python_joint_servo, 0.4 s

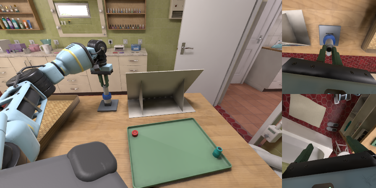R joints 25 122 25 126 127 -85 43, 354 -338 254, 0 0 -100, 0 100 0, 110. L joints 116 82 -70 72 -96 105 -151, 434 662 165, 2 0 -100, -65 76 -1, 19. Torso joints 374. Base. Head 48 32. Camera 185 65 478, 57 63 -53, 74 -67 0
right.servo_j([0.436, 2.135, 0.428, 2.195, 2.211, -1.486, 0.742])
right.gripper.move(0.110)
left.servo_j([2.029, 1.427, -1.223, 1.252, -1.673, 1.827, -2.630])
left.gripper.move(0.019)
torso.move(0.374)
base.move(0.000, 0.000, 0.000)
head.move(0.836, 0.558)

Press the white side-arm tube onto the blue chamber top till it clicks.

right.servo_j([0.441, 2.132, 0.428, 2.195, 2.212, -1.489, 0.742])
left.servo_j([2.029, 1.425, -1.217, 1.248, -1.671, 1.837, -2.632])
left.gripper.move(0.000)
head.move(0.834, 0.558)
